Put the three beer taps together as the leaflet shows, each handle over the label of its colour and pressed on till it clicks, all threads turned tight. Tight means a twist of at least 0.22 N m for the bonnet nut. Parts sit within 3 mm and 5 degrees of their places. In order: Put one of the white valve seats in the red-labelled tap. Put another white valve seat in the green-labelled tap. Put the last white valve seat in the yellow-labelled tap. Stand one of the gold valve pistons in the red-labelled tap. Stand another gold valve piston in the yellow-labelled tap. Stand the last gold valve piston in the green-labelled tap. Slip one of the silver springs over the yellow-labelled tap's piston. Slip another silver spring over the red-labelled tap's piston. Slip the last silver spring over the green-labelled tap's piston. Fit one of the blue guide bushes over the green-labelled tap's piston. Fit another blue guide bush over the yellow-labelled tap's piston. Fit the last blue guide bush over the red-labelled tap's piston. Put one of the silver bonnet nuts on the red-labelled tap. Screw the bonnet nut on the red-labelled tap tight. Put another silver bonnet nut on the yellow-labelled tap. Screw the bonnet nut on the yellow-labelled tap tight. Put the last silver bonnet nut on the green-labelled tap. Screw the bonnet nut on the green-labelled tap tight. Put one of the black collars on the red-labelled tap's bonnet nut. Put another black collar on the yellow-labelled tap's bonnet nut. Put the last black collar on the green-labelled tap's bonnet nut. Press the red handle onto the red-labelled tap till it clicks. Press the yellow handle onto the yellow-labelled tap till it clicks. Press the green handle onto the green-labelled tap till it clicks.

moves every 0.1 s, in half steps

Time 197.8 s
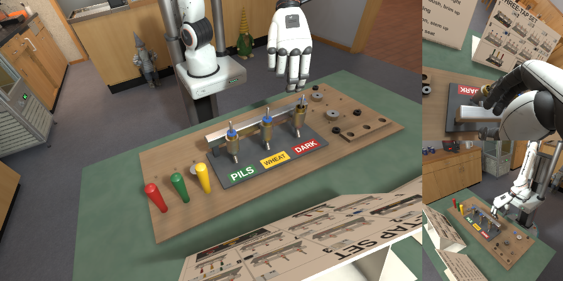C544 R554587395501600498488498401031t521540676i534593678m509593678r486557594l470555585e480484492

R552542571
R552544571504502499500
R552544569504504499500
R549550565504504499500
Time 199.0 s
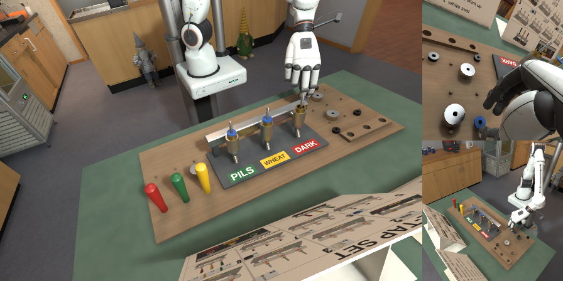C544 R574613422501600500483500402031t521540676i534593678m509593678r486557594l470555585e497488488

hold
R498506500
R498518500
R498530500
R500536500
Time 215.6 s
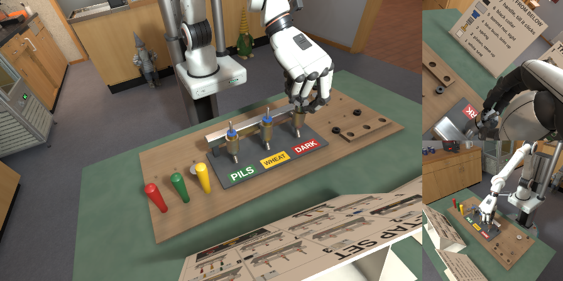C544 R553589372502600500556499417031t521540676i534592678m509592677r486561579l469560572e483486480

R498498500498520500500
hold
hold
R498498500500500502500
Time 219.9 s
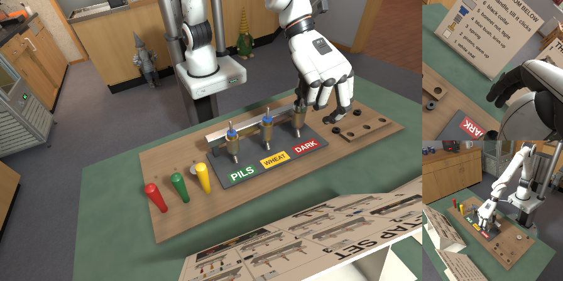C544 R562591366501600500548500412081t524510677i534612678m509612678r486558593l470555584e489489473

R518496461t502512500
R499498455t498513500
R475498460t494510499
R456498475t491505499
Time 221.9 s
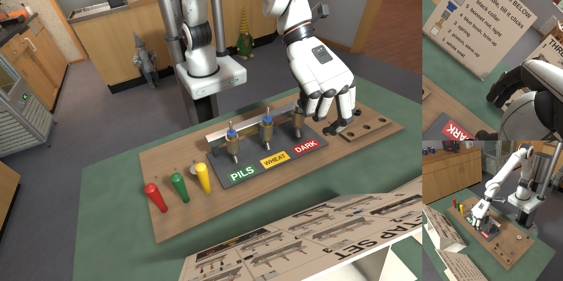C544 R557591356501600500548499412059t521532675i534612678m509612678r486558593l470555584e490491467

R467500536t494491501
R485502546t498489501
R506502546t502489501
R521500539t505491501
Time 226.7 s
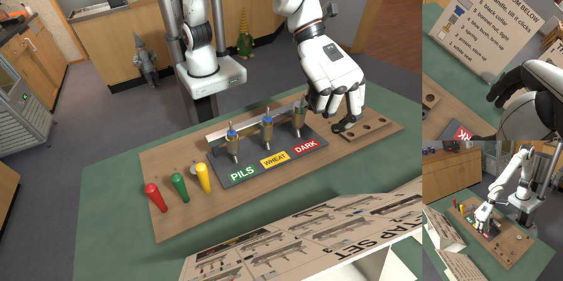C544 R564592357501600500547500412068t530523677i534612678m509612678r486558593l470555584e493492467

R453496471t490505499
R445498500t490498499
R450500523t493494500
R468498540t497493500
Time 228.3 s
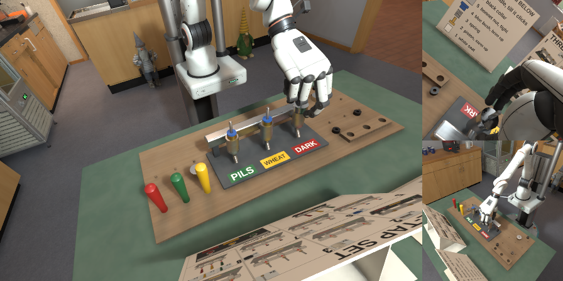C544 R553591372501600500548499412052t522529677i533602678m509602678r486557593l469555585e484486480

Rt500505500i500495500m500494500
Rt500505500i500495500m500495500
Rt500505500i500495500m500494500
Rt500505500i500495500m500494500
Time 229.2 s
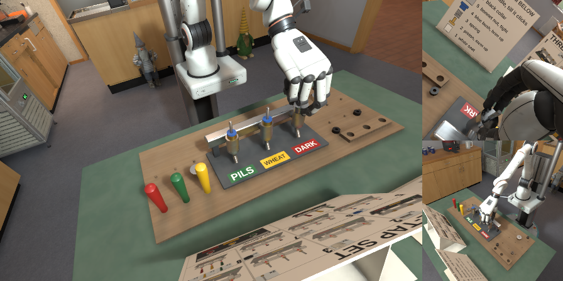C544 R553591372501600500548499412033t522538677i534593678m509592678r486557593l469555585e484486480

Rt502525492i498488496m499487494r500500496l501501496
Rt502527491i498486496m499486494r500500496
R498498502500508500500t502527492i498485496m499485495r500500496l501501496
R498498502500524500500r500500496
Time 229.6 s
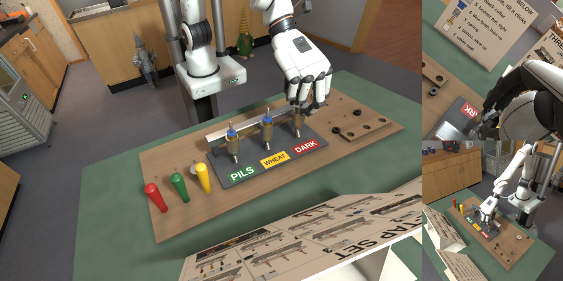C544 R553591372501600500546499411030t521540676i534592678m509591678r486557589l470557580e484486480

R498498502500534500500t503527492r500500496l501501497
R498498502500536500500r499501496l500501497
R498498500500538500500
R496498501500538502500t506527492m500485494r500501496l500501497
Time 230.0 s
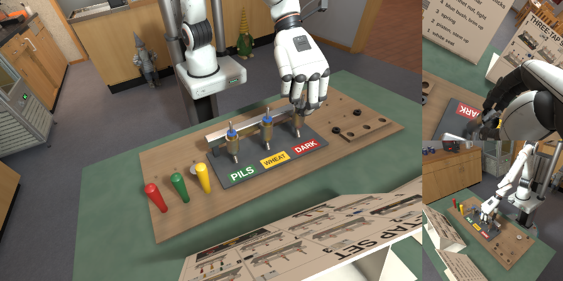C544 R554591372502600500518499402030t519540676i534591678m508591678r486558584l470558576e485487481

R498498500500538502500
R498498500500538502500t507527492r500501497l500501497
R496498501500538500500
R496498501500538500500t509528492r499502498
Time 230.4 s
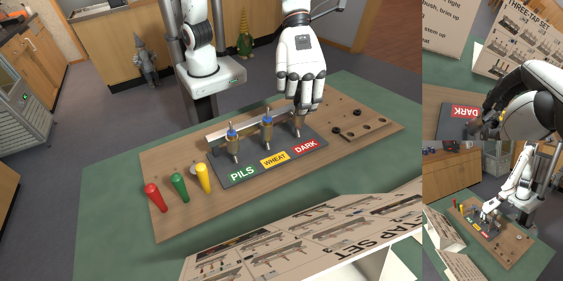C544 R554591372502600499494500400030t517540676i534590678m509591678r486558581l469559573e489487479

R496498501500532502500
R497498503500522502500t512528492r499502499l500500499
R498496502500516502500
R500498500500514502500
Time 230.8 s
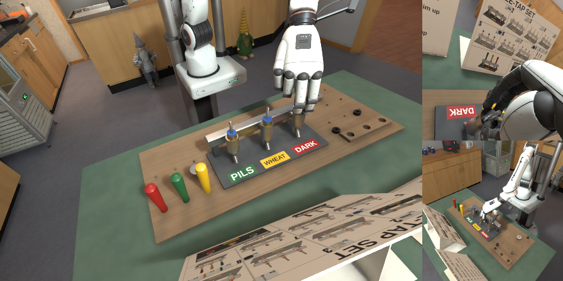C544 R553591372501600499475499403029t516540676i535590678m509590678r485560579l468559572e492488477

R500498500500514500500t513528492
R500496500500514500500
R498498500500496500500t515528491
hold
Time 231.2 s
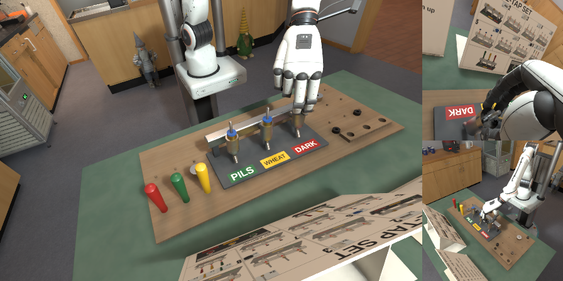C544 R553591372501600499474499404029t517540676i535591678m509589678r485560579l468559572e492489477

Rt516529491
hold
Rt515529491i496486495
R498498500500500500500
Rt516529491
hold
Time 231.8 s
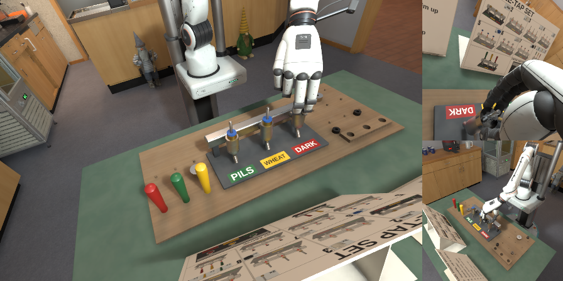C544 R553591372501600499475499403029t518540676i533591678m509589678r485560579l468559572e492488477

hold
Rt511520495i498489497m499491496
Rt503506499i499497499m500498499
Rt500499500i500501500m500501500
Rt500499500i500501500m500502500
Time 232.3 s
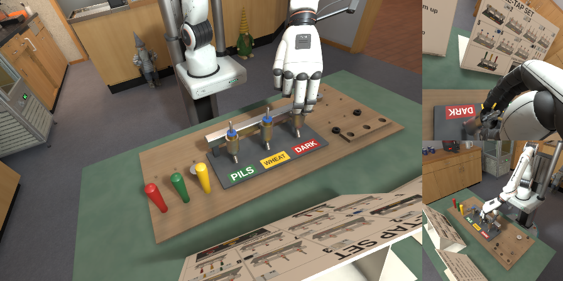C544 R553591372501600499475500403032t517538676i533592678m509590678r485560579l468559572e492488477

Rt501499500i500502500m500502500
Rt501498500i500502500m500502500
Rt502495500i500507500m500508500r500499502l500499502
Rt503495500i500506500r501499505l500498505
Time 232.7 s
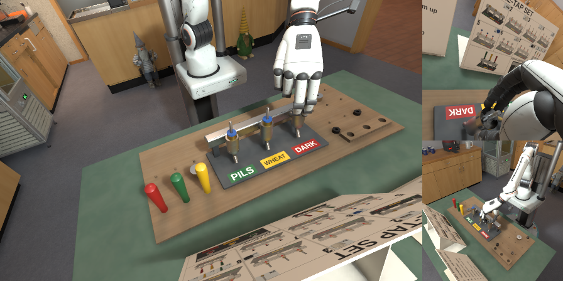C544 R553591372501600499474499403041t518534676i534598678m509596678r485560581l468559573e492489477

Rt503497500i500503500r501498505l501496506
Rt502500500r501498509l501498507
Rr500498507l501500505
Rt501501500r499500505l501501504
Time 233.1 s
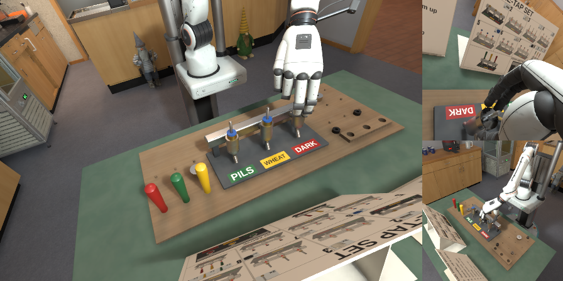C544 R553591372501600499474499403045t521533676i534599678m509599678r486557590l469557581e492489477

Rr499500503
Rr500500503l500500502
Rl500499502
R498496502
R498486502l501499501
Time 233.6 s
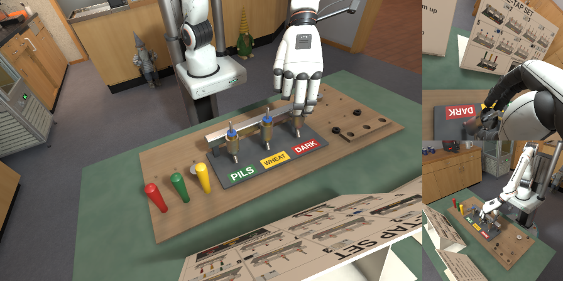C544 R553591372501600499474499403045t521533676i534599678m509599678r486557593l469556584e492489477

R500472500500502500500
R500452500
R499438504
R505424513
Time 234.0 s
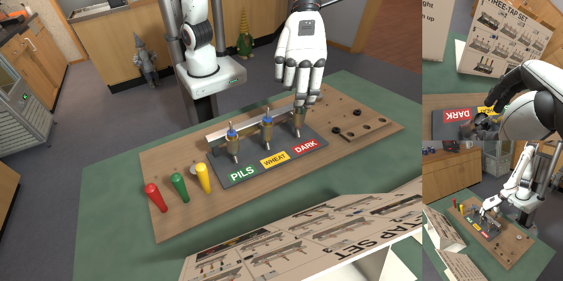C544 R553582372501600499473499404045t521533676i534599678m509599678r486557593l470555584e490488479

R517426529
R533464550500502500500
R547510567
R550542571
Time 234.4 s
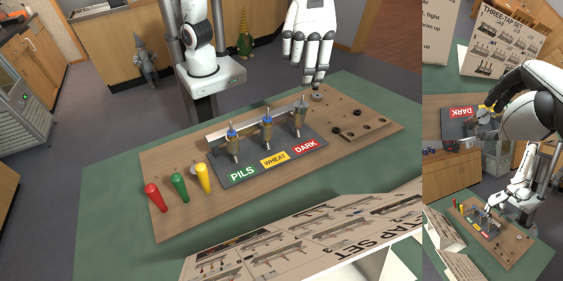C544 R560574382501600499472499404045t521533676i534599678m509599678r486557593l470555584e489487484

R548554569502502500500
R543558566
R543560564
R543560564502502500500
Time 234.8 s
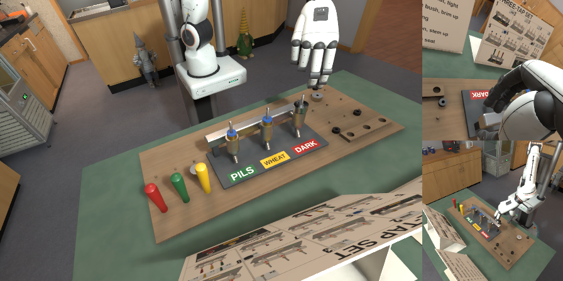C544 R571587396501600499471499404045t521533676i534599678m509599678r486557593l470555584e494488484

R543560564
R543562564
R542560562
R539556559
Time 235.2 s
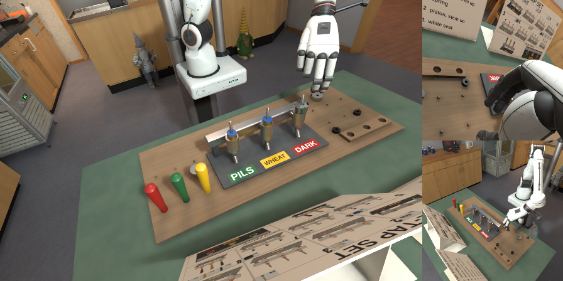C544 R581600410500600499470499405045t521533676i534599678m509599678r486557593l470555584e502490484

R537554557502502500500
R531544547
R525534538
R515520523
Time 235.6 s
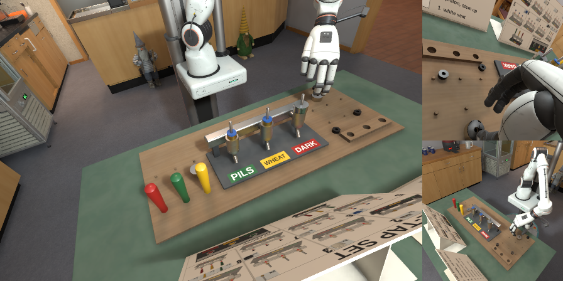C544 R588611421500600499469499405045t521533676i534599678m509599678r486557593l470555584e510493485

R507510513502500498500
R501504506
hold
hold
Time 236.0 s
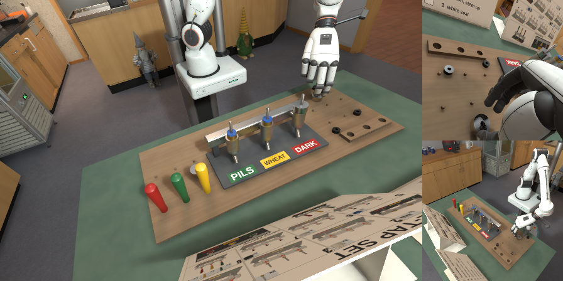C544 R589613423501600500469500405045t521533676i534599678m509599678r486557593l470555584e511494485

hold
R498506500
R498516500
R497530503
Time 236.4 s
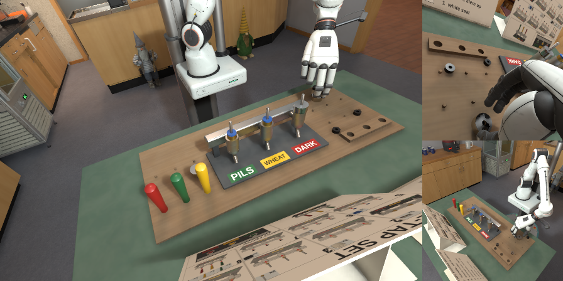C544 R589615423501600500469500405045t521533676i534599678m509599678r486557593l470555584e512494484

R495536503502498498500
R495530503
R494516501
R498506500
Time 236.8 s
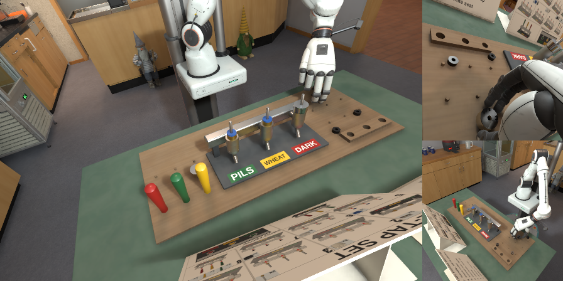C544 R589621423502600501470501405045t521533676i534599678m509599678r486557593l470555584e514495484

R498500500
hold
Rt500503500i500498500m500497500
Rt500505500i500495500m500495500
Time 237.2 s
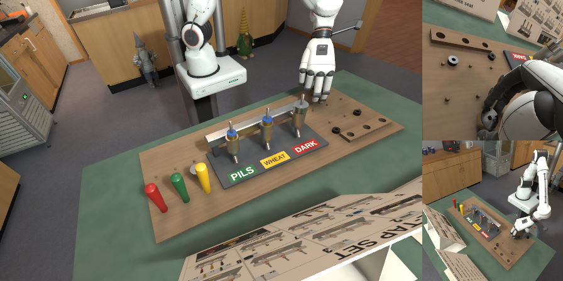C544 R589621423502600501470501405044t521534676i534598678m509599678r486557593l470555584e514495484

Rm500495500
Rt500504500i500495500m500495500
Rt500504500i500499500m500495500
Rt500499500m500495500
Rt500503499i500498499m500499499
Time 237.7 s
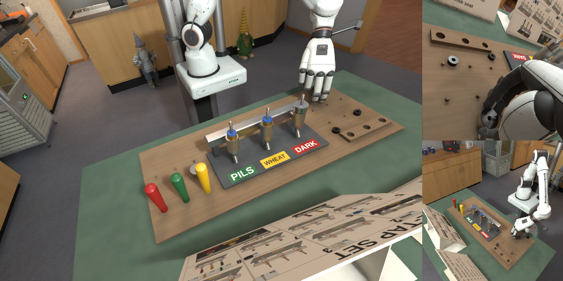C544 R589621423502600501470501405034t521538677i534594678m509592679r486557593l470555584e514495484

Rt501508498i499495499m500497498r500500496l500501497
Rt501510498l501501496
Rt500507499i500497500m500498499r500500496
Rt500508498i500497499m500497499r500500496l501501496
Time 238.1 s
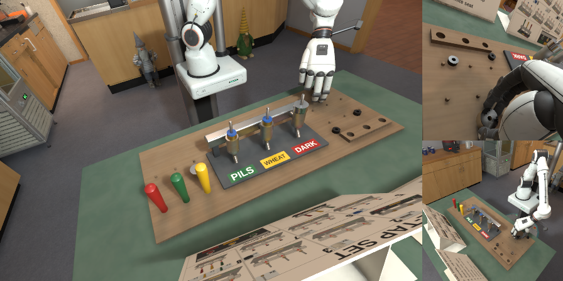C544 R589621423502600501470501405033t522539676i533593678m509592678r486557590l470556581e514495484

Ri500496499r500500496
Rt501509498i499495499m500495499r499500496l500501497
R498496500r499501496l500501497
R498488500t501510498r500501496l500501497
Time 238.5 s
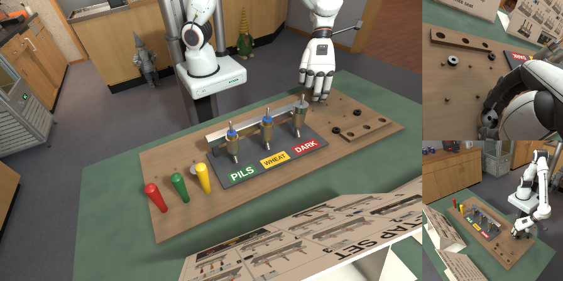C544 R589621423502600501470501405032t521539676i534593678m509592678r486557585l470558577e514495484

R498476500500498500500i499495499m500495498r500501496l500501497
R493456495500496500500r500501497l500501497
R488438490500492500500r499502498
R475424477500486500500t501512498i499494499r499502498
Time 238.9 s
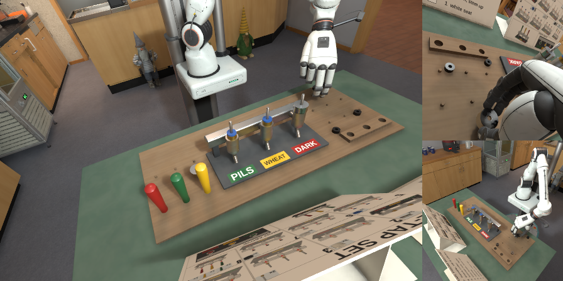C544 R588615422502600500472501404032t522539676i533593678m509592678r486558581l469559573e509492485

R462420465500478500500i499493498m500494498
R451426455500474500500t501512497r500502499
R446434448500472500500
R443440443498468500500
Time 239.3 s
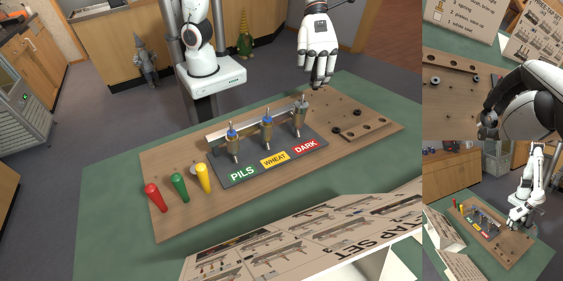C544 R578597413501600501492501400032t522539676i533592678m509591678r486561580l469559573e493487488

R440446441498468500500
R436450440498466500500
R435454438500466500500
R436456440500468498500
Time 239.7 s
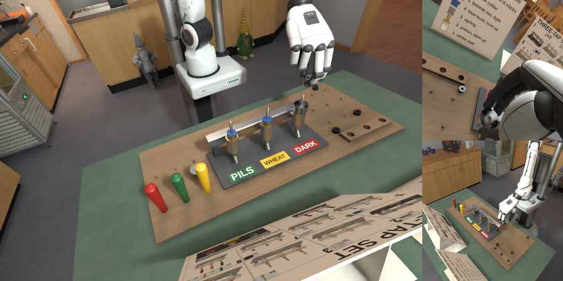C544 R567587401501600501515501401032t522539676i533592678m509591678r486561580l469559573e480484492

R440456441498468498500
R443458447498470500500
R448462450498472500500
R449466452498474500500
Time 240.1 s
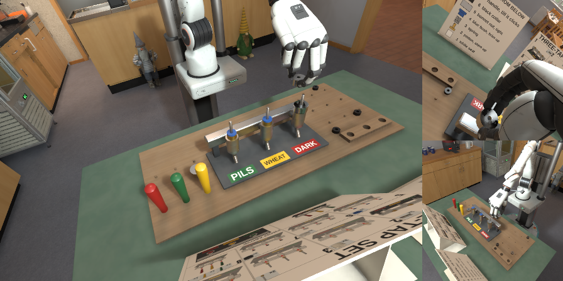C544 R553578387501600501540501408032t522539676i533592678m509591678r486561580l469559573e476484495

R449466452498474500500
R449466452498474500500
R448468450498472498500
R443470447500470500500
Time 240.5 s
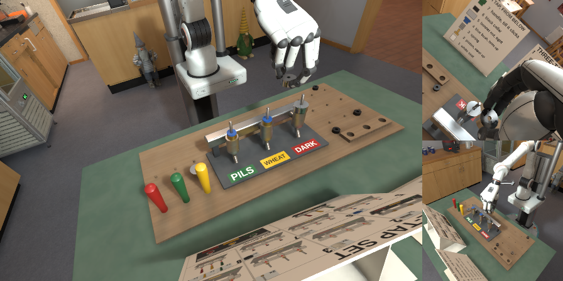C544 R543571376501600500558499419032t522539676i533592678m509591678r486561580l469559573e476484492

R441478443500468500500
R440492441500468500500
R446510448500472500500
R462530465500480500500
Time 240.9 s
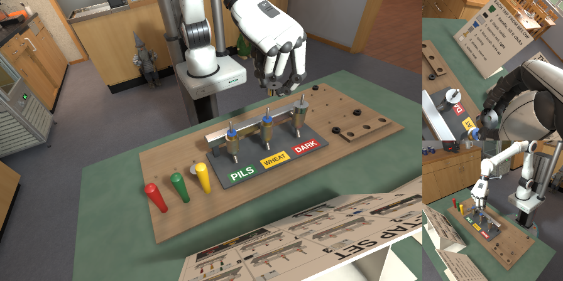C544 R532568365501600500574499432032t522539676i533592678m509591678r486561580l469559573e478486480

R480536482500488500500
R493528495
R496512501498498500500
R498504502
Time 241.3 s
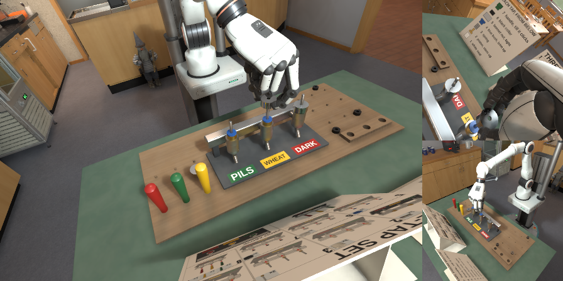C544 R528575361501600500579499439032t522539676i533592678m509591678r486561580l469559573e478487475

hold
hold
hold
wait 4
R499500504
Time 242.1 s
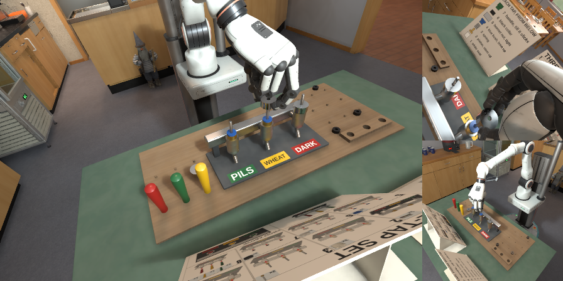C544 R528576361501600500579499439032t522539676i533592678m509591678r486561580l469559573e478487476

R499504504
R498512502
R498520502
R500528500
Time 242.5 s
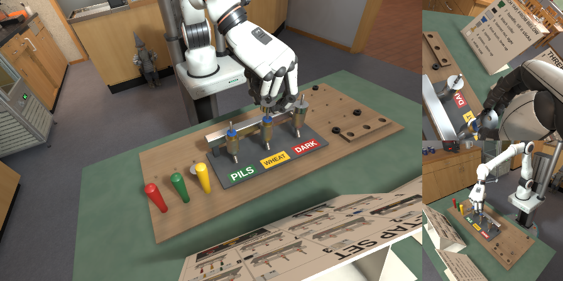C544 R528580362501600500579499439032t522539676i533592678m509591678r486561580l469559573e478487475

R500532500
R498536502
R498534502
R498522502
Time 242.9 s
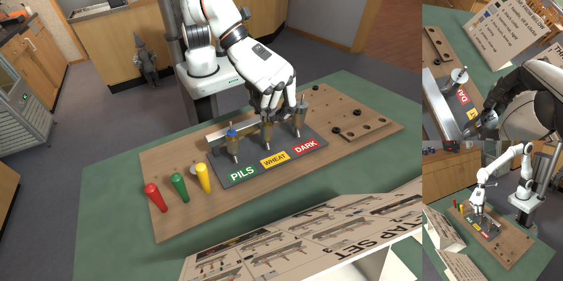C544 R528587361501600500579500439032t522539676i533592678m509591678r486561580l469559573e478488473

R498510502
hold
hold
hold
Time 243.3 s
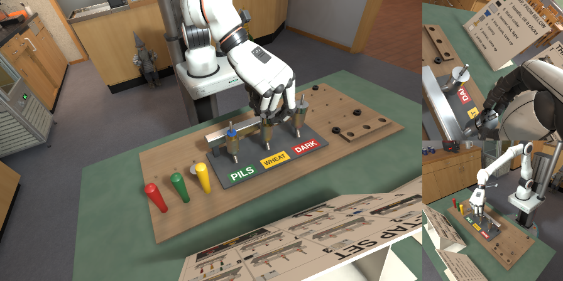C544 R528588361501600500579499439032t522539676i533592678m509591678r486561580l469559573e479488472

R498498502500516500500
R497500503500530500500
R497500503500536500500
R498500502500538500500
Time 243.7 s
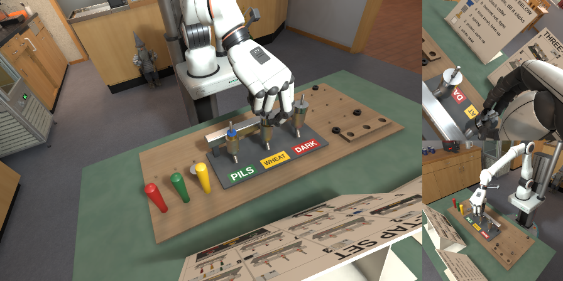C544 R528589361501600501564500423032t521540676i534593678m509592678r486561580l469559573e479487476

R499500504498538500500
R499498504498534500500
R499498504498520500500
hold
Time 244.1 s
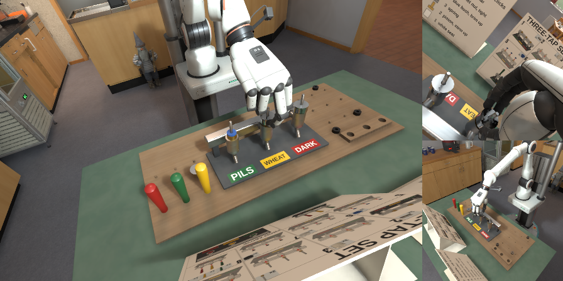C544 R528589361502600499548499412032t521540676i534593678m509592678r486561580l469559573e479486480

R498498502500500502500
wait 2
R498500502t501508498i500495499m500495498
Rt500503500i500498500m500498500
Rt500499500i500501500m500501500
Rt500499500i499501500m500501500
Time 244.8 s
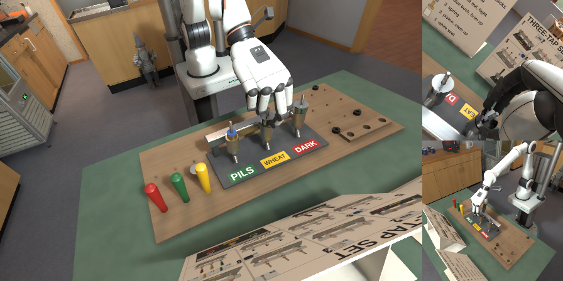C544 R528589361501600500548499412033t521539676i534593678m509593679r486561580l469559573e479486480

Rt500498500i500502500m500502500
Rt500498500i500502500m500502500
Rt500494500i500506500m500507500r500499502l500499502
Rt500489500i500511500m500513499r500500505l500500504
Rt500485500i500515499m500516499r500498505l501497507
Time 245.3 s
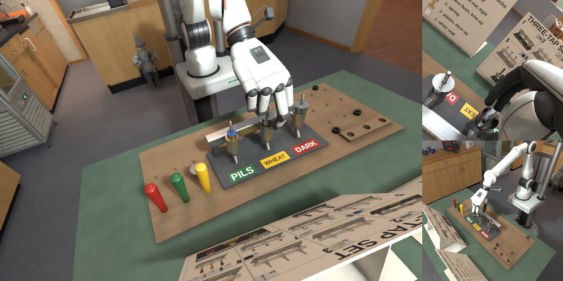C544 R528589361501600500548500412053t521530676i534603678m509604678r486560583l469559575e479486480

Ri500511499r500495506l501499504
Ri500506500r500497506l502496505
Rt501498500r500498505l501498504
Rl501498504
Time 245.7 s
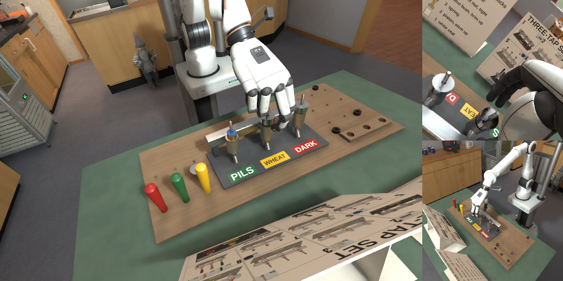C544 R528589361501600500548499412070t521521676i534612678m509612678r486556590l470555581e479486480

Rr500500503
R499498496l500501502
R501502465r500501502
R503508440r500501502
